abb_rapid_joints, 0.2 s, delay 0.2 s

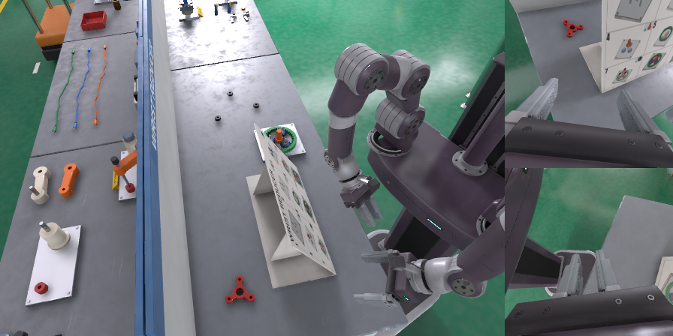R joints 3 18 35 133 81 43 -9, 230 -47 111, -15 69 -71, 98 22 1, 24. L joints 4 0 42 121 105 38 25, 403 80 173, 43 -57 -70, -79 -61 1, 94. Torso joints 700. Base. Camera 761 213 974, -30 -56 -77, -85 52 -4
T_ROB_R: MoveAbsJ [3.3,17.5,35.4,132.9,80.6,43.2,-8.8], vmax, fine, tool0;
T_ROB_R: g_MoveTo 24.1;
T_ROB_L: MoveAbsJ [4.0,0.0,41.6,120.9,105.4,38.1,24.7], vmax, fine, tool0;
T_ROB_L: g_MoveTo 94.0;
Set_torso [700.2];
Set_base [0.0,0.0,0.0];

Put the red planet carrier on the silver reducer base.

T_ROB_R: MoveAbsJ [3.3,17.6,35.4,132.9,80.6,43.3,-8.8], vmax, fine, tool0;
T_ROB_L: MoveAbsJ [-1.1,16.8,34.8,103.2,100.8,36.6,35.1], vmax, fine, tool0;
Set_base [-0.1,-0.1,0.0];
